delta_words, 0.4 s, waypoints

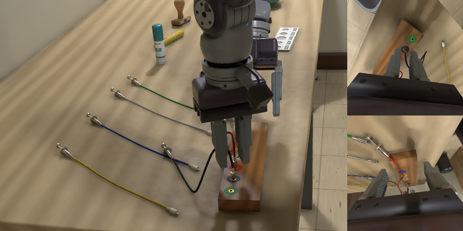R 90 439 893, -11 84 -53, 98 0 -20, 80. L 44 426 720, -1 100 1, -98 -1 -19, 23. Camera 489, -5 44 90, 99 10 0

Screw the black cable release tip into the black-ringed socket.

R right 8 up 63 away 34 tipaway 0 L right 9 up 71 near 11 tipaway 0 open 40
